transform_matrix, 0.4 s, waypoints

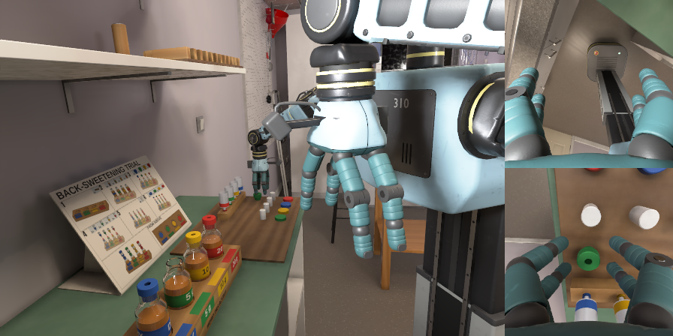R 160 -747 58, 0 0 -100, 44 90 0, 46, tips 19 -31 131, 19 31 131, -19 31 131, -19 -31 131. L 331 200 331, 0 0 -100, 0 -100 0, 112, tips 19 66 131, 19 -66 131, -19 -66 131, -19 66 131. Base. Camera 517 514 485, -24 -94 -25, -96 26 -6
right matrix: -0.898 0.440 -0.001 0.160 0.440 0.898 0.004 -0.747 0.003 0.003 -1.000 0.058; gripper: 0.046; thumb: 0.019 -0.031 0.131; index: 0.019 0.031 0.131; middle: -0.019 0.031 0.131; ring: -0.019 -0.031 0.131
left matrix: 1.000 0.000 -0.001 0.331 0.000 -1.000 0.001 0.200 -0.001 -0.001 -1.000 0.331; gripper: 0.112; thumb: 0.019 0.066 0.131; index: 0.019 -0.066 0.131; middle: -0.019 -0.066 0.131; ring: -0.019 0.066 0.131
base: 0.000 0.000 0.000

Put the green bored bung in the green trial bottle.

right matrix: -0.898 0.439 -0.002 0.161 0.439 0.898 0.003 -0.749 0.003 0.002 -1.000 0.037; gripper: 0.031; thumb: 0.019 -0.022 0.129; index: 0.019 0.019 0.128; middle: -0.019 0.019 0.128; ring: -0.019 -0.019 0.128
left matrix: 1.000 0.000 -0.001 0.331 0.000 -1.000 0.000 0.200 -0.001 0.000 -1.000 0.331
